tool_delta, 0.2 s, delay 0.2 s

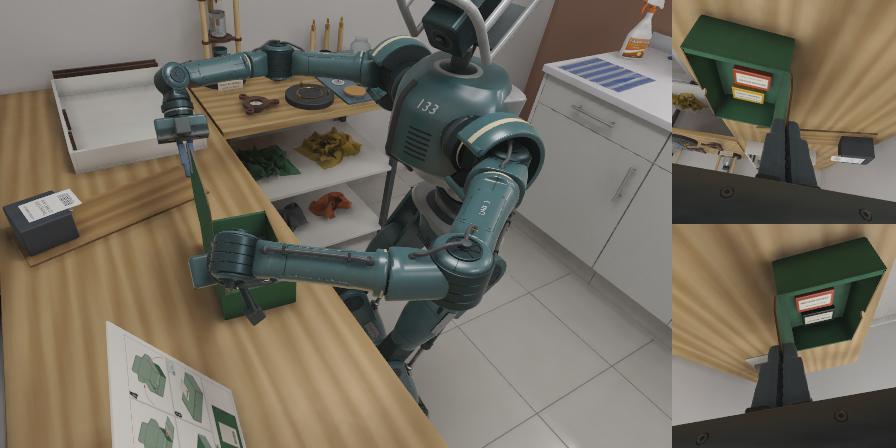R -284 602 887, 25 77 -59, 93 -1 38, 2. L -156 603 581, -25 77 59, -92 -1 -39, 2. Base. Camera 1614, 5 64 77, 100 -7 0

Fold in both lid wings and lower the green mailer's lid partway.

R500504502507499506498 L499495501494500494498 B500500500
